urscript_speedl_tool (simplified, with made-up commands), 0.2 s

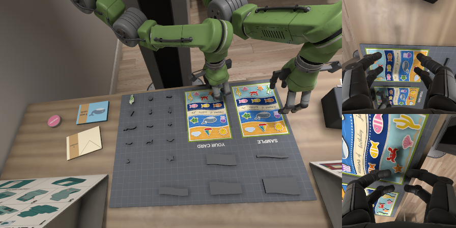R 84 592 406, 8 100 2, -30 0 95, 28, tips 19 -22 131, 18 22 131, -18 18 130, -18 -17 130. L 278 535 317, 0 100 0, 3 0 -100, 76, tips 18 46 147, 18 -46 147, -18 -46 147, -18 46 147. Base. Camera 1415, -13 88 47, 99 15 0

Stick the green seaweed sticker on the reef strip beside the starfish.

right: speedl(in_tool([0.121, 0.020, -0.059, 0.08, -0.02, 0.71]), a=5)
right: rq_move(214)
right: set_thumb([-0.001, 0.009, -0.001])
right: set_index([0.000, -0.012, 0.000])
right: set_middle([0.000, 0.000, 0.000])
right: set_ring([0.000, 0.000, 0.000])
left: speedl(in_tool([0.000, 0.000, 0.000, 0.00, 0.00, 0.00]), a=5)
left: rq_move(101)
left: set_thumb([0.000, 0.000, 0.000])
left: set_index([0.000, 0.000, 0.000])
left: set_middle([0.000, 0.000, 0.000])
left: set_ring([0.000, 0.000, 0.000])
set_base([0.000, 0.000, 0.00])
